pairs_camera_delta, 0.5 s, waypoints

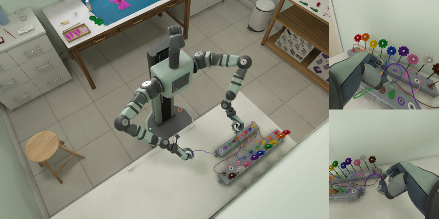R 183 278 1463, 86 -2 50, 31 81 -49, 0, tips 14 30 91, 16 44 92, 5 37 56, -8 35 50. L 483 154 1532, -14 99 0, -99 -14 8, 0, tips 14 -30 90, 16 -44 92, 6 -37 55, -9 -35 50. Base. Camera 1570, -3 -50 -86

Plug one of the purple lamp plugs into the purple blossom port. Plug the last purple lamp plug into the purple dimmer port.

R: position x=+49 y=+47 z=+9 rotation rx=-1.4 ry=-6.5 rz=-7.4 grip=+1 thumb thumb_x=+0 thumb_y=+3 thumb_z=-1 index index_x=+1 index_y=-3 index_z=-2 middle middle_x=+0 middle_y=+0 middle_z=+0 ring ring_x=+0 ring_y=+0 ring_z=+0 | L: position x=+48 y=+103 z=-25 rotation rx=-0.3 ry=-8.6 rz=-9.7 grip=+1 thumb thumb_x=+1 thumb_y=-6 thumb_z=-2 index index_x=+1 index_y=+6 index_z=-3 middle middle_x=+0 middle_y=+0 middle_z=-1 ring ring_x=+0 ring_y=-1 ring_z=-1 | base forward=+0 left=+0 turn_left=+0.0
